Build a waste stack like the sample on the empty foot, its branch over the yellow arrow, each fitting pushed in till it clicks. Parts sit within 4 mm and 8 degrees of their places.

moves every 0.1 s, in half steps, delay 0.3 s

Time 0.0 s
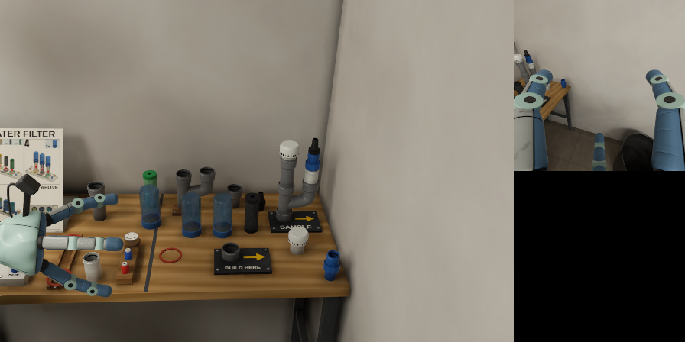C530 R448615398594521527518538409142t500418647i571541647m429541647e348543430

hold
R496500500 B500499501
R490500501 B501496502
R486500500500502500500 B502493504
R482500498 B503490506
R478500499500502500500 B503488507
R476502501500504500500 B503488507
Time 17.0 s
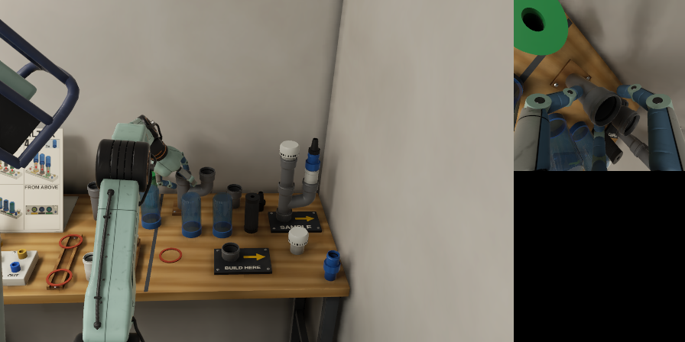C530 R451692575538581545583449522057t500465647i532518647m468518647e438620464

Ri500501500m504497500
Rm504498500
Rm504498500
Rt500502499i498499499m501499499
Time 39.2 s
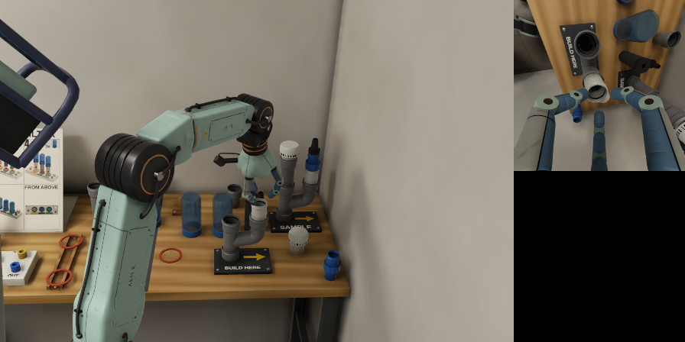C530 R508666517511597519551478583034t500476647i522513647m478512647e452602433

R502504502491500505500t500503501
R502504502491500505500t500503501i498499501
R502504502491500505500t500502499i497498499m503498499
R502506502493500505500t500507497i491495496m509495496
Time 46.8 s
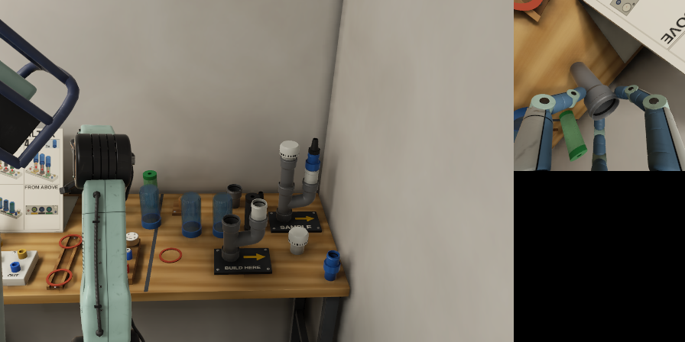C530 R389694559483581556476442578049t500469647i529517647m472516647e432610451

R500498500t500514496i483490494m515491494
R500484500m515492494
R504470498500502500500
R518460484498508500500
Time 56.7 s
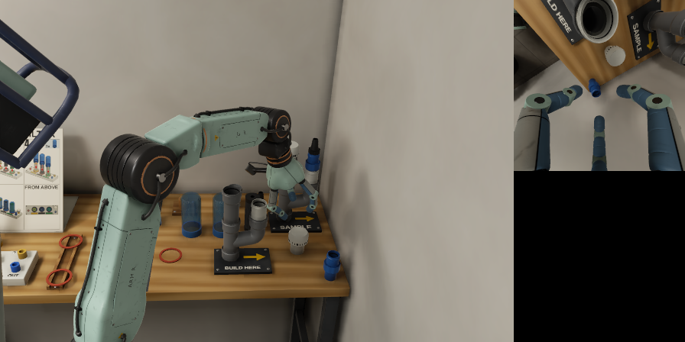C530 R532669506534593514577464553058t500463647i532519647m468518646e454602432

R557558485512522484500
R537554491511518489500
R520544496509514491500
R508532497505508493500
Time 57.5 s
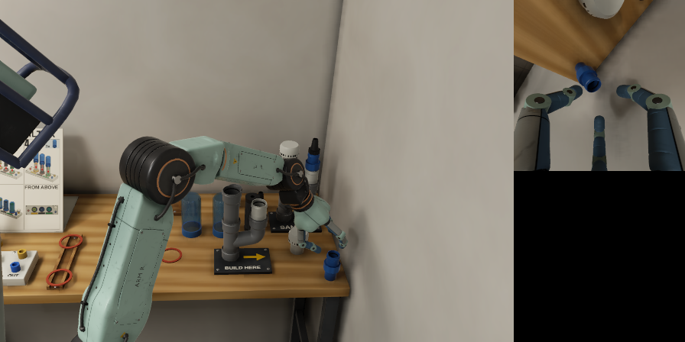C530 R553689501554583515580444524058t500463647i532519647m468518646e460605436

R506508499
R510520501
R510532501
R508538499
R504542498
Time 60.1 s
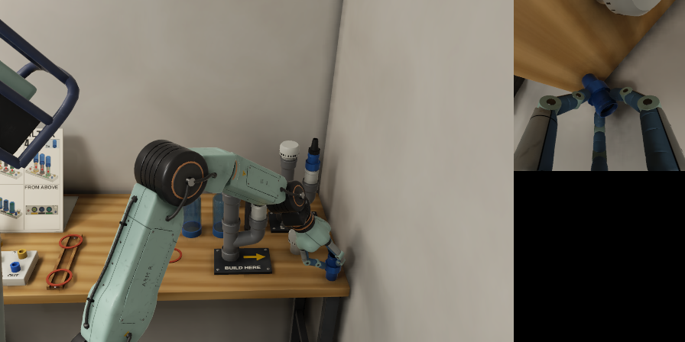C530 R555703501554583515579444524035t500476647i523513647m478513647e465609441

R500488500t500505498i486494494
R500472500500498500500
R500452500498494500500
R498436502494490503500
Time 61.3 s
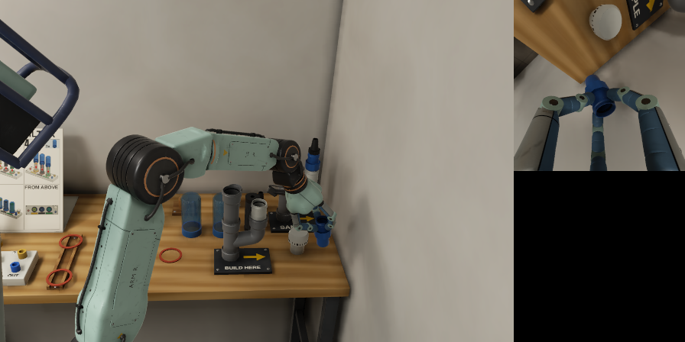C530 R544676504547586520575449543026t500484644i521509646m478509645e455602432

R426436521497476506500
R426440523497474506500
R426446523497470508500
R432458521497468508500
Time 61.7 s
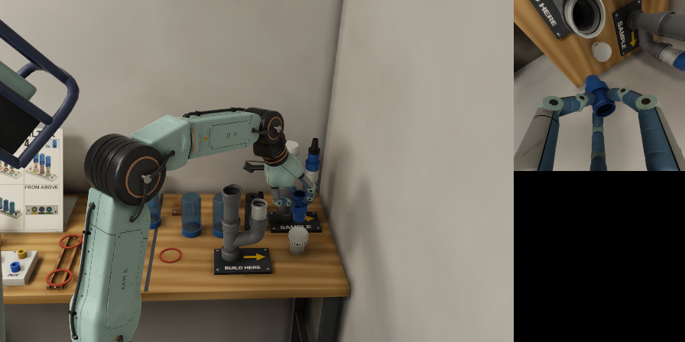C530 R528661509539588526568453557026t500484644i521509646m478509645e449600426

R447482515499472506500
R465504510499476506500
R483518506500484504500
R494524503500490502500
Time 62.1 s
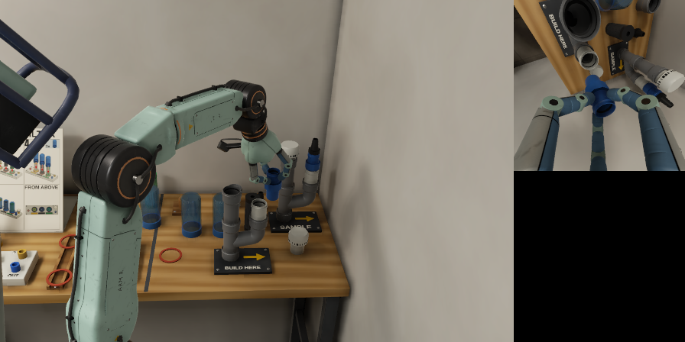C530 R512649513529591531556458572026t500484644i521509646m478509645e445599423

R500514500500494502500
hold
hold
Rm514497495
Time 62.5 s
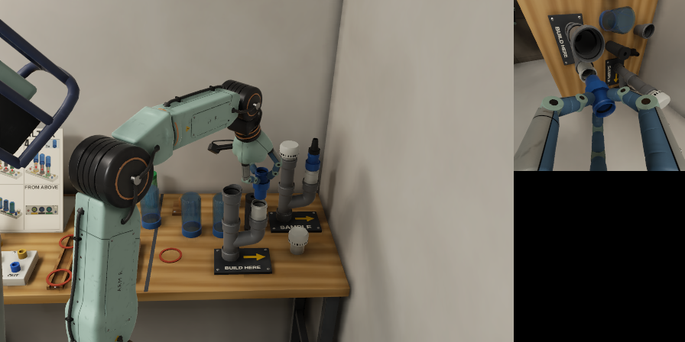C530 R507652515522591534547459579026t500484644i521509646m478509645e445598422

R500502500
R498508500496500499500
R498514502494500499500i486497495
R498518502
R500520500498500500500
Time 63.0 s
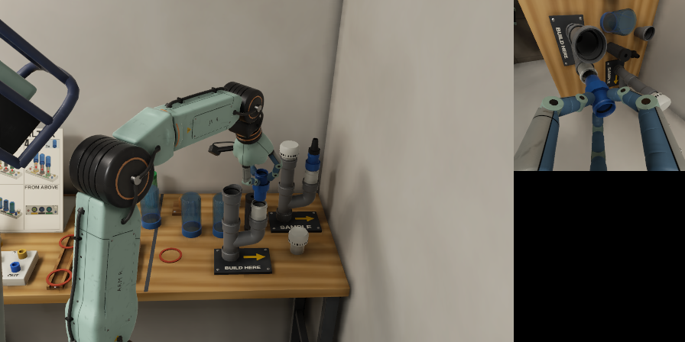C530 R507652515521592534546460579026t500484644i521509646m478510645e445598422

R500522500i486496494
R500526500
R500528500
R500524500
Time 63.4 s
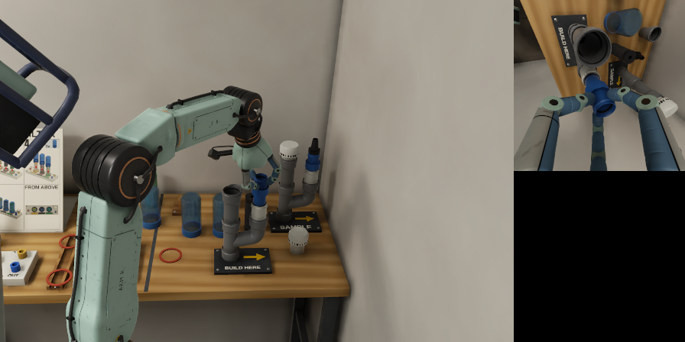C530 R507656515521592531546462580026t500484644i521510646m478510645e446599423

R498514498
R498504500
R500500500
hold
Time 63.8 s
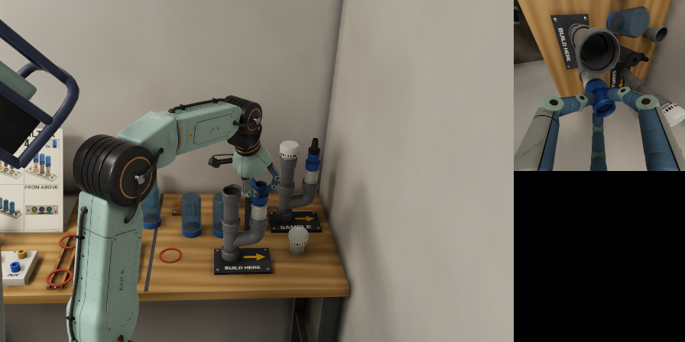C530 R507662515521593531546462580026t500484644i521510646m478510645e446599424

Rt500502499i489497496m510498496
Rt500501500i496499499m504499499
Rt500499500i501501500m499501500
Rt500497500i503502500m497502500
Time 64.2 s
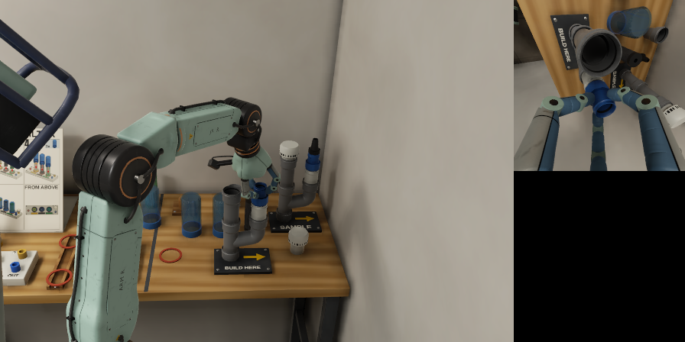C530 R507662515521593531546462580027t500484644i521510646m478510646e446599424

Rt500495500i504502500m496502500
Rt500490501i505504500m495505500
Rt500490502i503503500m497504501
Rt500492502i501503500m500502501
R500498500498500500500
R500484502493500505500t500498501m501500500
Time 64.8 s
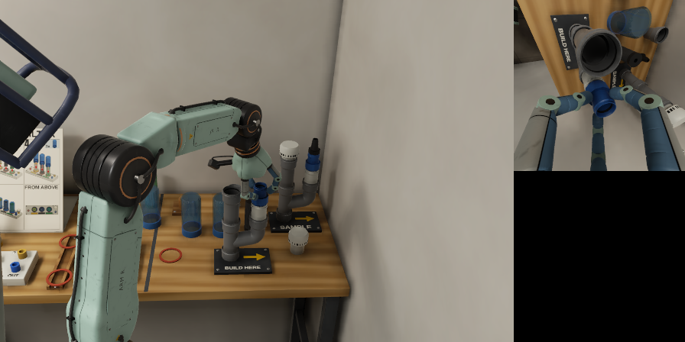C530 R507662515521593531546462580036t500478644i525512646m474512646e446599424

R502468504487500510500
R505460505483500512500
R505460505479500513500t500506500i495498500m505497500
R503474506483500510500t500512500i490494500m510494500
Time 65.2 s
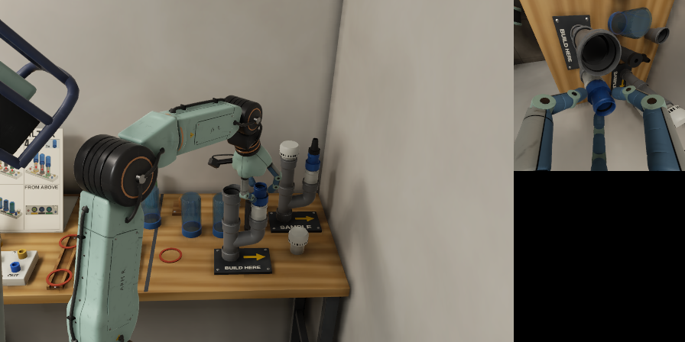C530 R507661515520594529547465581044t500471646i526515646m474514647e447599425

R502490504487500510500t500512500m510494500
R502496502491500507500t500512500i490494500m511494500
R504498503493500505500t500505500m505498500
R502498504493500505500t500505500m505498500
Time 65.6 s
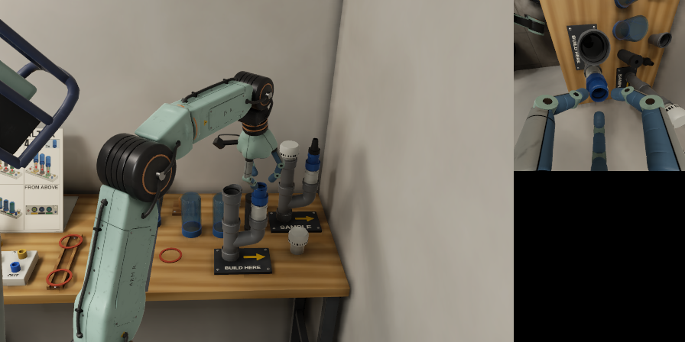C530 R507653516512598517549480585035t500475647i523513646m477513647e453603434

R502502504491500505500t500501500m502499500
R502504504493500505500t500504498i496498498m505497498
R502506502493500505500t500501500i497499500m502499500
R500504500493500505500t500504498i496498498m505497497
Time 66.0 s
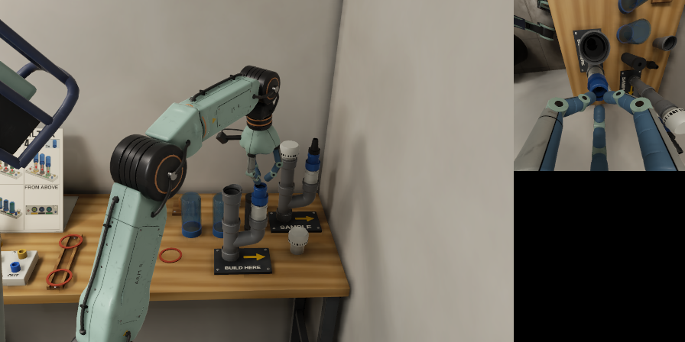C530 R508653516507599510550488586015t500486647i513508647m486508647e457606439

R500504502495500505500t500507497i492495496m508495495
R502506502495500505500t500499500i501500500m499500500
R502508502495500505500t500501500i498499500m502499500
R500508502496500502500
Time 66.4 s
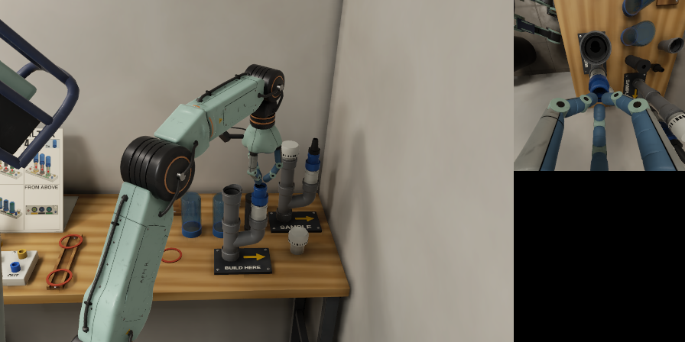C530 R508653516503600504551495586008t500489646i510506646m490506646e460608443

R500510500496500502500t500504498i494497497m506497497
R500512500t500497502i503502502m497502502
R500518500i503502502
R500522500
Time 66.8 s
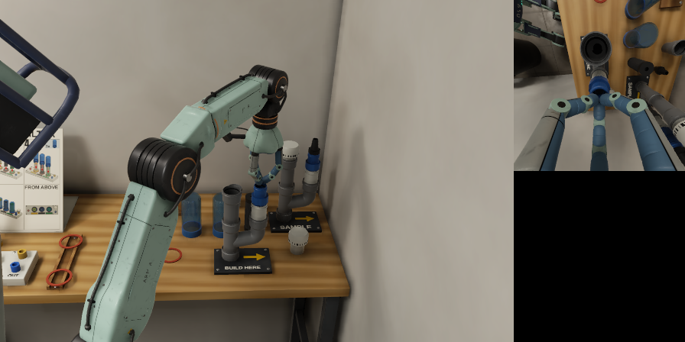C530 R508655517500600501551499586002t500491645i508504645m493504645e462610446

R500526498t500498501
R502534500t500497501i503501502m496502502
R502538502t500495502i504502502
R502536502t500492503i506502503m494502503
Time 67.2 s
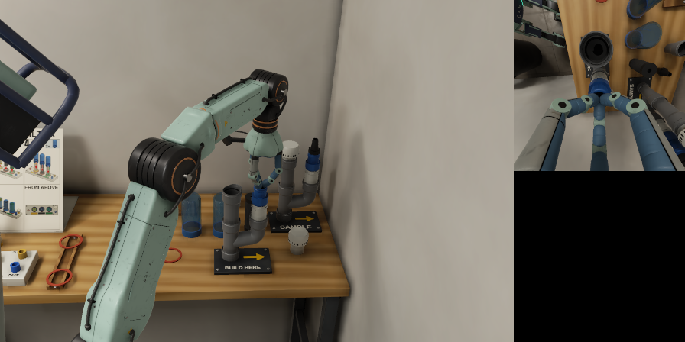C530 R508658517500600500551500586003t500491646i508505645m492505645e462610446

R502536502t500491504m493503504
Rt500490505i507503504m492503505
Rt500489505i508503504m491503505
R502534502t500481505i515507504m484507505
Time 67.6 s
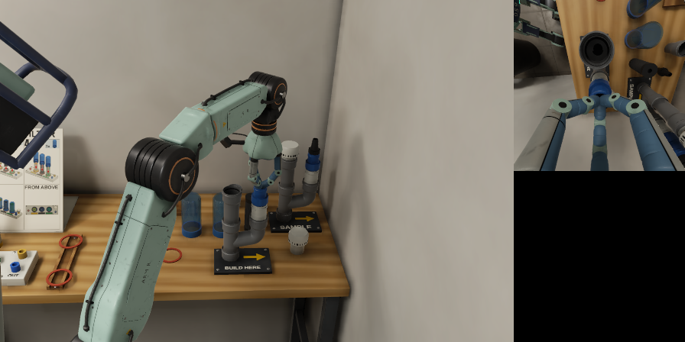C530 R508659516501600501551499586000t500493643i507505644m494505644e461610445

R502520502t500467504i527514503m472514504
R502502502t500463505i530516504m468516504
R498470500t500461506i533518505m465519505
R492444501t500465505i530517504m468518504
R481414506t500503500i502502500m497503500
R471406514500500498500t500516499i490495499m511495499
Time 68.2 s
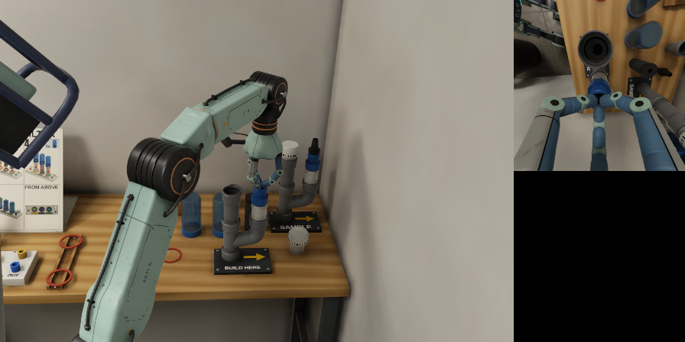C530 R508658517500600500551500586016t500483642i514507643m487506643e461610446

R465422527503504494500t500518499i486493499m515493499
R463452539504508487500t500510499
R472510546506512481500i495498500m505497500
R484564552509514477500
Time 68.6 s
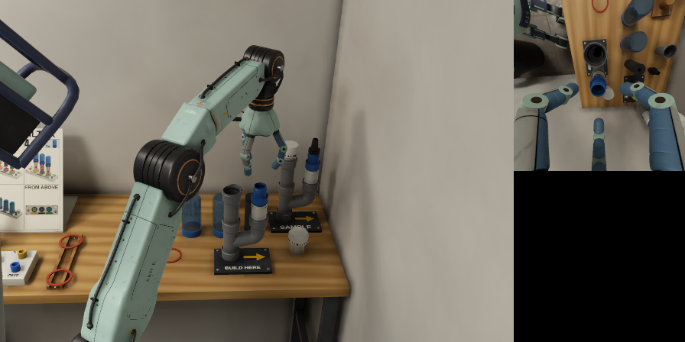C530 R504641518501600500551500586063t500461648i534519647m465520647e464614450

R493584555511512476500
R496586563511510478500
R497582575512510482500
R498574581512508484500
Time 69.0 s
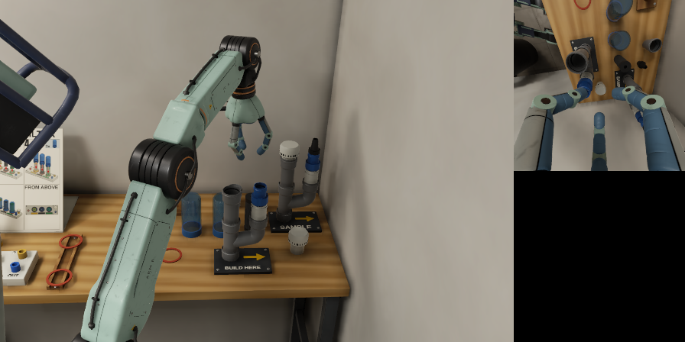C530 R499642528514599504557489581043t500471647i525515647m474515647e459613452

R499566585512504484500
R499562589512504486500
R499558591513504488500
R500558595513502488500
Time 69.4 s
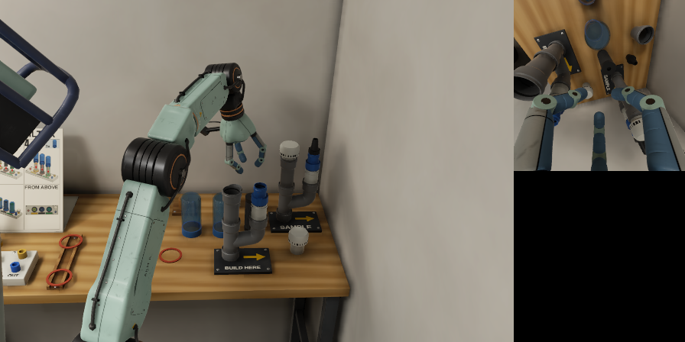C530 R499659544528595510560474576042t500471647i525515647m475514647e456616456

R502556595515502488500
R505558590515502488500
R517560574515500488500
R531564555515500488500
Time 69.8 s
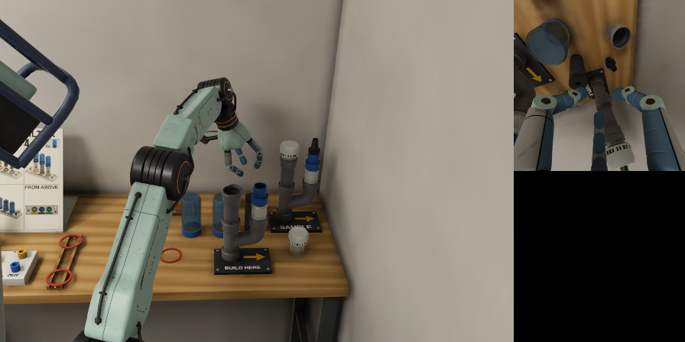C530 R499671564537591517559463571042t500471647i525515647m475514647e455628470

R538560517511500493500
R538552485508500497500
R530540478
R518530484
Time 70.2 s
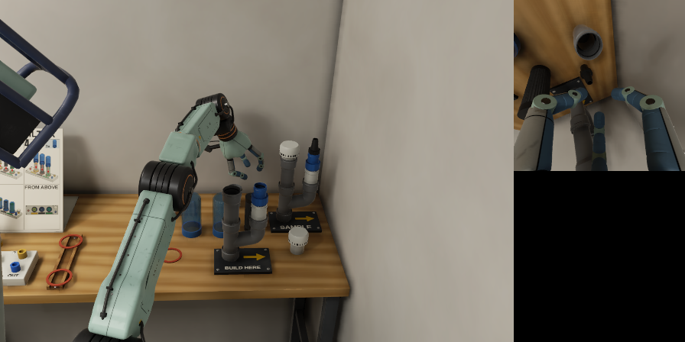C530 R502684580545586525556451566042t500471647i525515647m475514647e456641480

R507518495
hold
hold
hold
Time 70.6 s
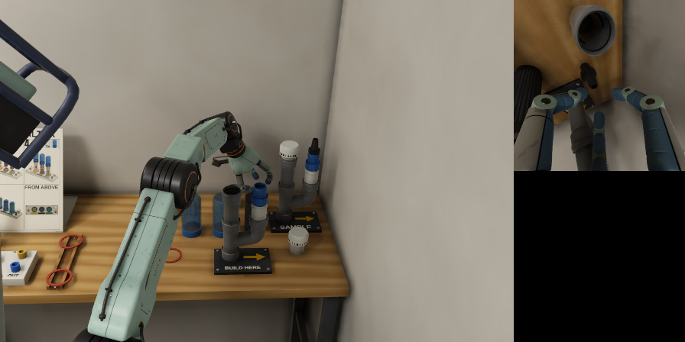C530 R508694577546584528556448565042t500471647i525515647m475514647e458636476

R506512501
R513524504
R511540505
R504546501
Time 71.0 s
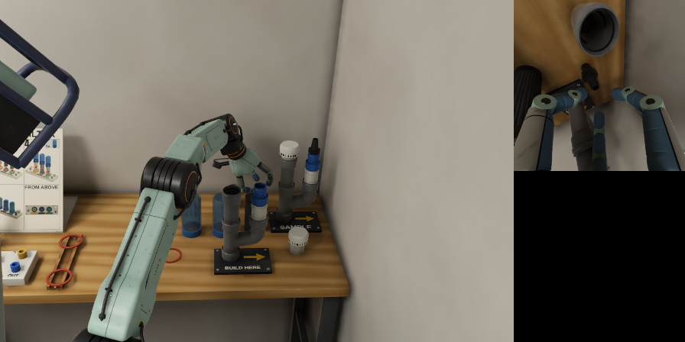C530 R509695577546584528555448565042t500471647i525515647m475514647e458636476

R502542500
R500532500
R500516500
hold
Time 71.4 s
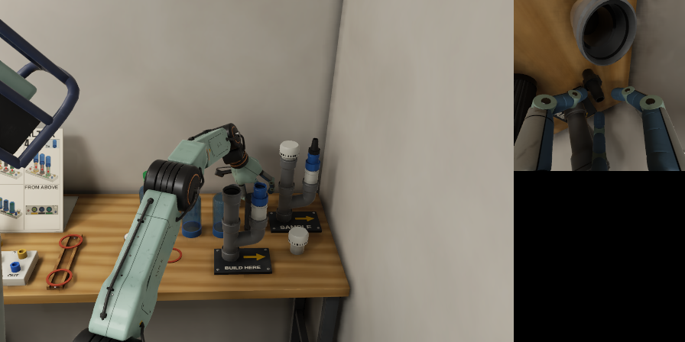C530 R511703578546584528555448565042t500471647i525515647m475514647e459638477

hold
Rt500505500i496497500m505498500
hold
Rt500505500i496497500m505497500
Rt500505500i495497500m505497500
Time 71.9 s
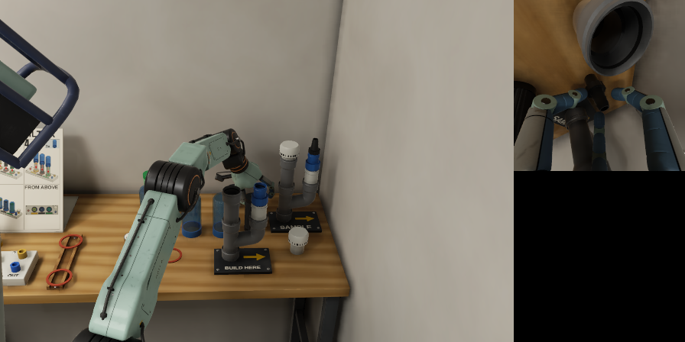C530 R511706578546584528555448565042t500471647i525515647m475514647e460639478

Rt500505500i495497500m505497500
Rt500505500i495497500m505497500
Rt500505500i495497500m505497500
Rt500505500i495497500m505497500
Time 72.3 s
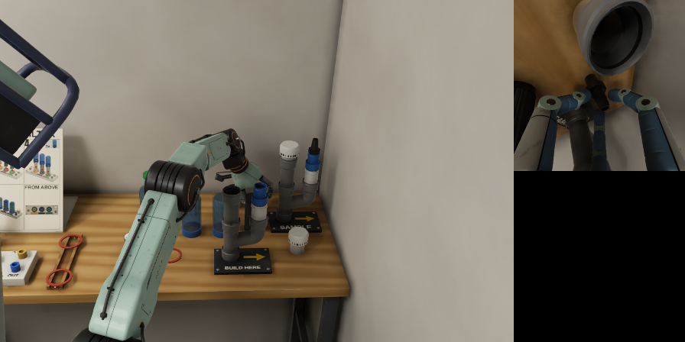C530 R511706578546584528555448565028t500478647i519511647m481511647e460639478

R500502500t500501499i498499499m502499499
Rt500505497i493496496m507496496
R500502500t500509495i488492492m512493492
Rt500511495i485491492m514492492
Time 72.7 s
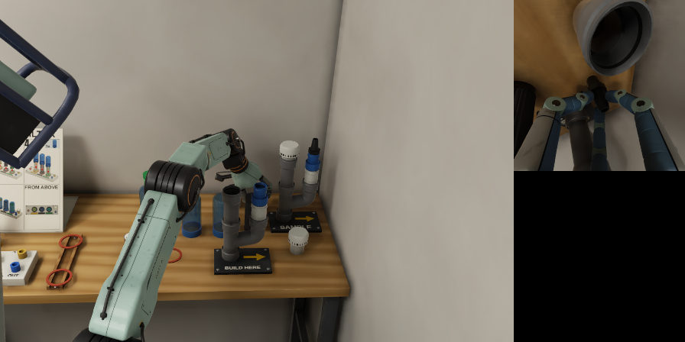C530 R511706578546584528555448565021t500482647i516509648m485509648e459639478

R500498500i486493493
R498486498
R492470497
R483450494i486494493
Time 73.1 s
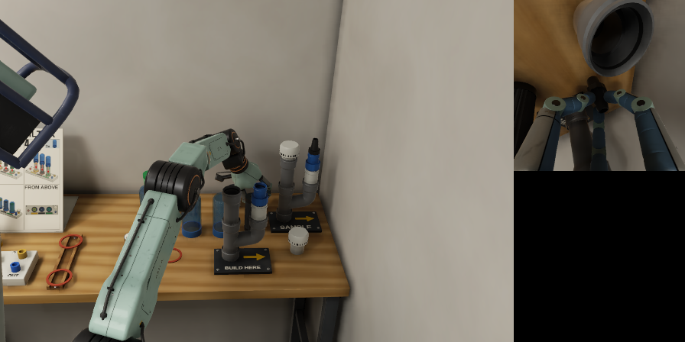C530 R510706578546584528555448565016t500485645i515508646m486507646e459639478

R477432493
R477414495
R479402495498498500500
R483400480496496502500
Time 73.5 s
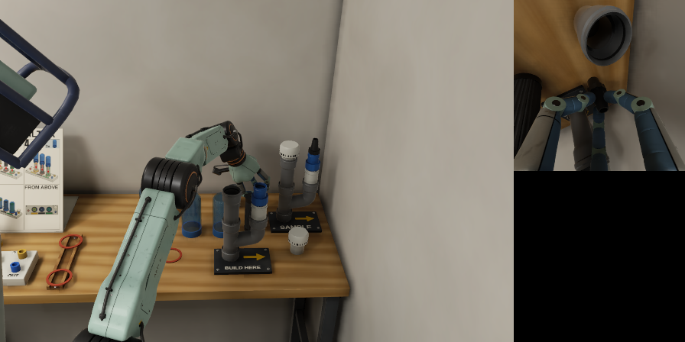C530 R508698577546584529555448565016t500485645i515507646m486507646e458636476

R487404461494494503500
R487408445494492503500
R488416435495490505500
R489422427493490505500i485495493m513495494
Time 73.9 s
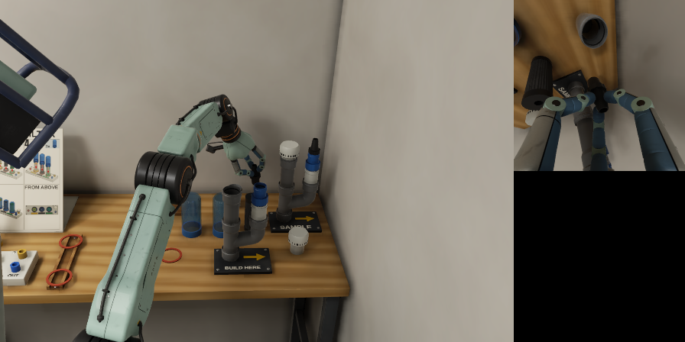C530 R504677573544585528555449567016t500485645i515507646m486507646e456631473

R490426421493490505500
R494430420493490505500
R498430418493490507500
R504432421493490507500
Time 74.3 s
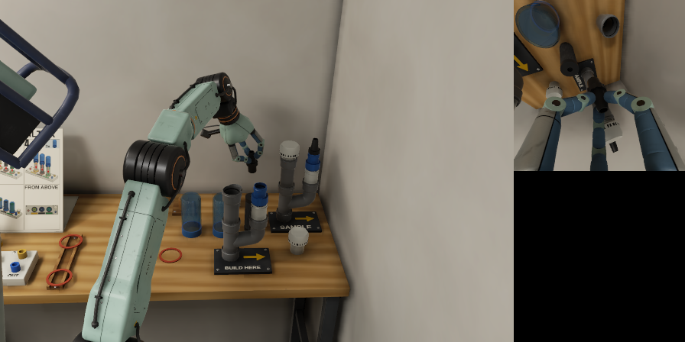C530 R501659559540587527551454573016t500485645i515508646m486507646e454619461

R516432421495490505500
R537440427494492503500
R552454433496492502500
R546480432499484504500
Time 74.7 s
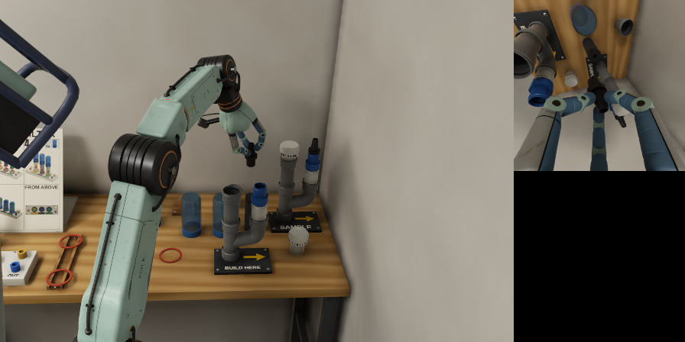C530 R501644541534590526546459579016t500485645i515508646m486507646e453608446

R525502426499474506500
R502516433501472506500
R486522451500476504500m514496493
R484522468499482504500
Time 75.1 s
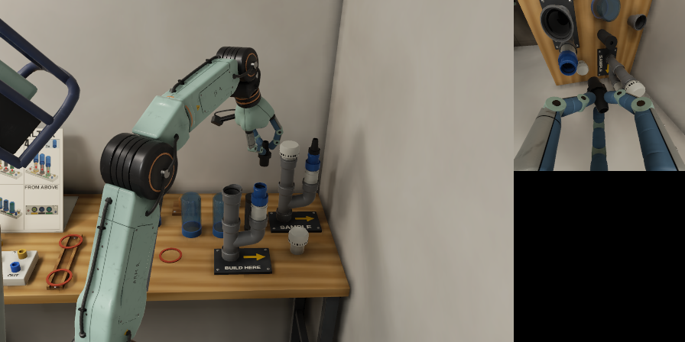C530 R510637525529592528539462584016t500485645i515508646m486507646e452604436

R489514479498488502500
R495508491500494502500
hold
hold
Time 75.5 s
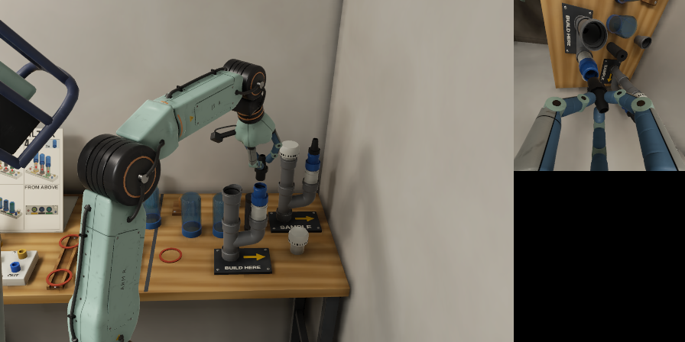C530 R508641515521592532525463589016t500485645i515508646m486508646e447599425

hold
R500508502501500496500
R500516504503500494500
R500518504503500496500
R500518502
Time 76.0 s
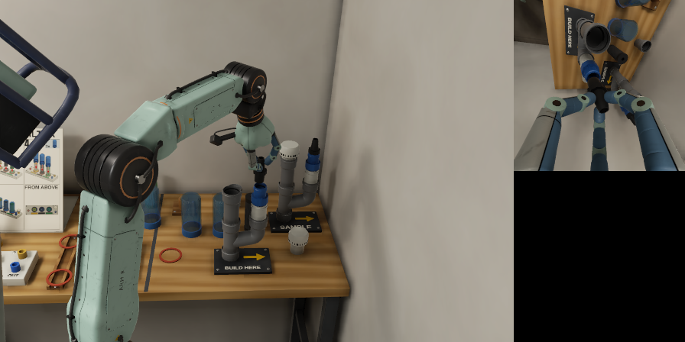C530 R507642515520592533524463590016t500485645i515508646m487508646e446599424

R502522500502500498500
R500522500
R500522500
R500522500i484495492
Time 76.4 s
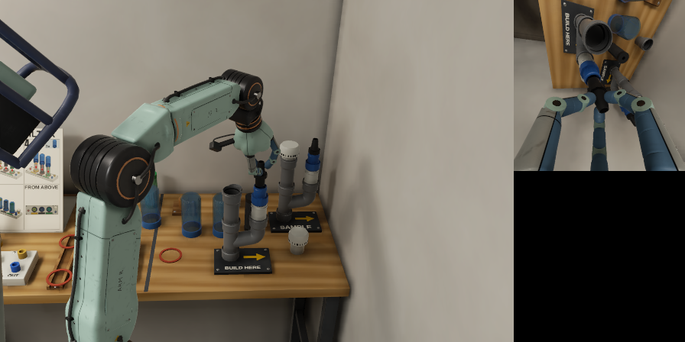C530 R507646515522591535523461589016t500485645i515508646m487508646e445599423

hold
hold
R500500500
hold
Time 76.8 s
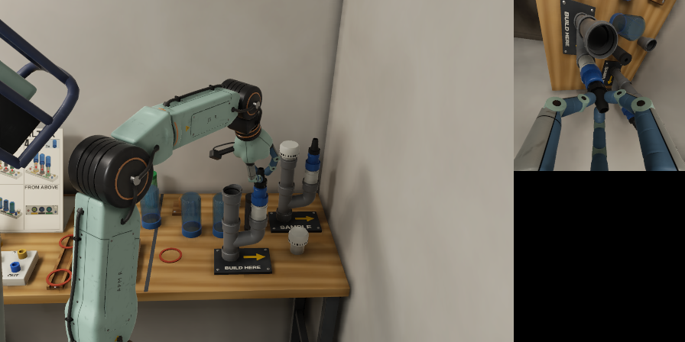C530 R507651516523591535522460589016t500485645i515508646m487508646e445598422

Rt500509496i481493490m517493491
R500504500t500517490i472488481m526488482
R500510500t500521487i467485476m530485477
R500516500m531485477
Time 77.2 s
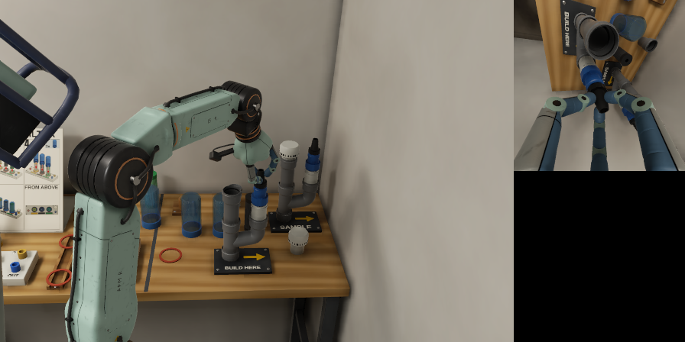C530 R507651516523591535522460589016t500486645i515508646m487508646e445598422

R500524498t500518489i468484476
R500534500
R502542502t500517490i471480477m530482477
R502546502m531483477
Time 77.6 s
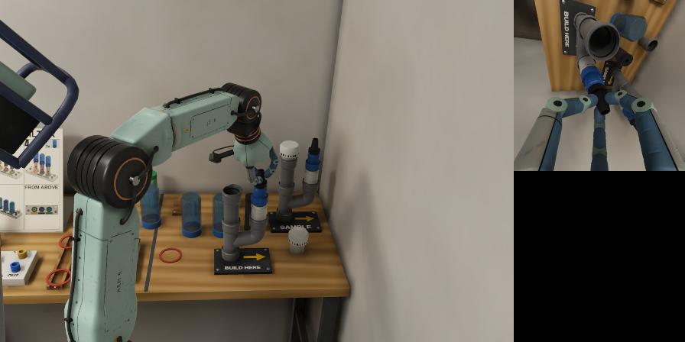C530 R507652515524590536522459589013t500489643i514510646m486508646e444598422

R502548504t500512494
R503546506
hold
hold
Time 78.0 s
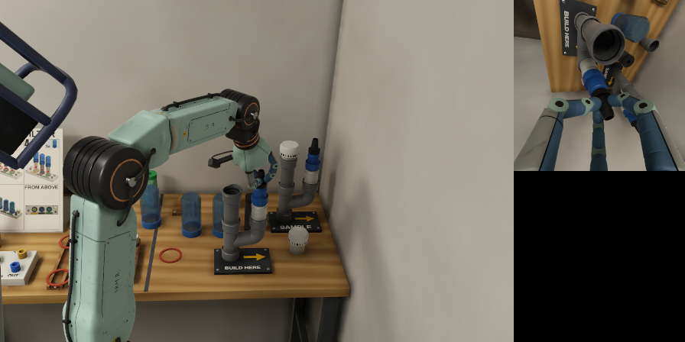C530 R507655514524590537522458588011t500496638i513516646m486504645e444598421

R503530508t500504498i484486491m517493491
R503516506t500499500i499500500m501500500
R503486508t500498500i502501500m498501500
R503452510t500496500i503501500m496503500
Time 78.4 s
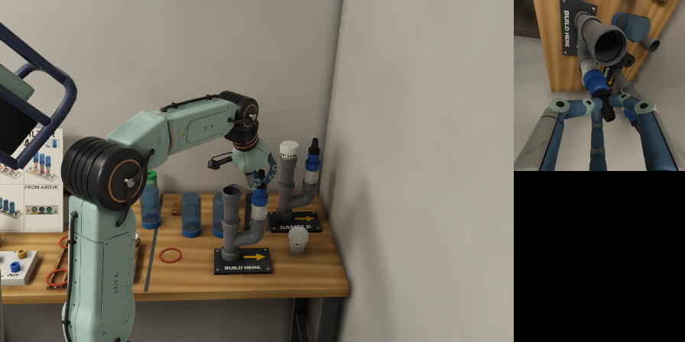C530 R507655514525589537521457588011t500497638i513517646m486504645e443598420

R503418508498496500500t500487503i509503500m490509501
R502402504498490498500t500469505i521506500m479517501
R502398502498486496500t500463506i523507501m477517502
R504402503498486496500t500473504i518505500m483512501
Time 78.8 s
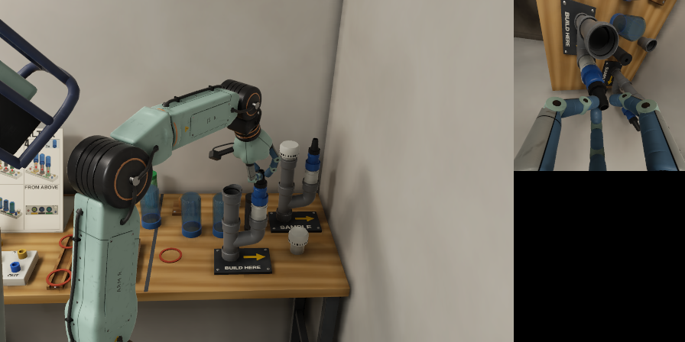C530 R507648515523591535522460589018t500491640i515518646m483505645e444598422

R517404510497484494500i510502500m492506500
R538422517495480495500m497503500
R564466526495480495500
R581516532495482495500t500499500
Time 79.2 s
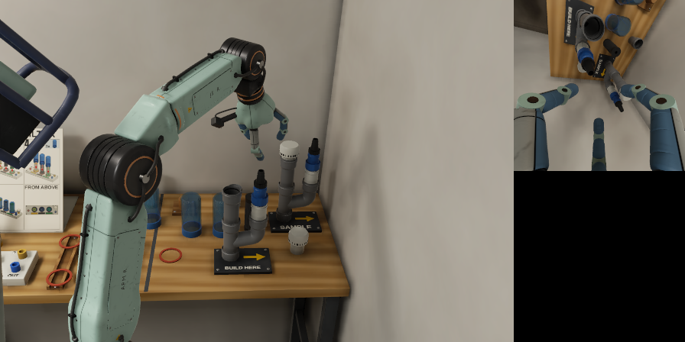C530 R508626516522591536512461591074t500455646i538524647m461521647e448600426

R578550530498484496500
R568568528498486496500
R555580521498488496500
R542590517498488496500
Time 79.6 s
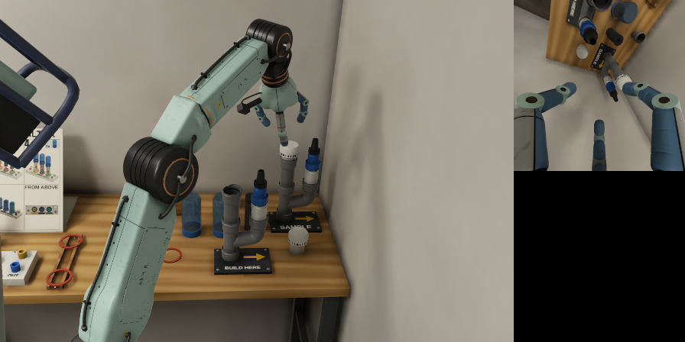C530 R522622522521591535497465594078t500453646i540524647m459523647e461607440

R530594510498488496500
R521600507498488496500
R515600504498488496500
R508598503496488497500
